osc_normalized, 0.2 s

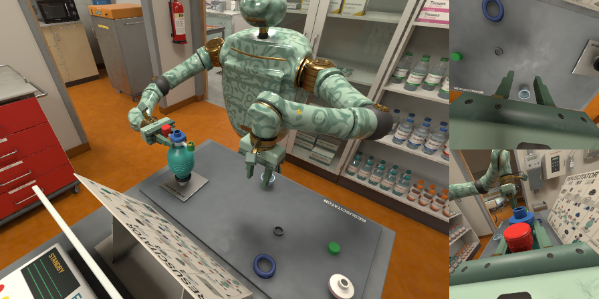R 560 2 205, 1 100 0, 100 -1 -1, 38. L 510 280 179, 0 0 -100, -1 -100 0, 42. Base. Camera 925 489 625, -62 -49 -61, -63 77 2

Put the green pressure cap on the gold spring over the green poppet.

[0.000, 0.000, 0.000, 0.000, 0.000, 0.000, 0.39, -0.037, 0.209, -0.078, -0.001, 0.001, 0.223, 0.24, 0.000, 0.000, 0.000]
